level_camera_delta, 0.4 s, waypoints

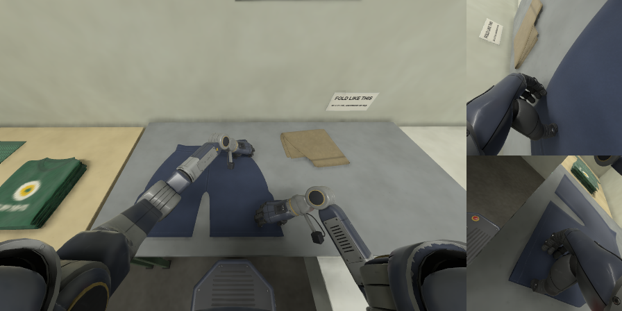R 142 638 189, -2 100 0, -100 -2 0, 59, tips 15 10 124, 21 83 125, 4 84 125, -12 81 122, -27 82 110. L 50 638 532, -4 94 35, -98 4 -22, 59, tips 14 -10 124, 20 -83 125, 4 -84 125, -13 -81 122, -27 -82 110. Base. Head 0 50. Camera 1494, 0 76 64, 100 0 0

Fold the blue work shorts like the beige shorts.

R494504500500502501454t502530496i499482498m500486498r500489500l500491499 L493506499500500499454t503470495i500518499m500514498r500510500l500509499 B501501500 E501500
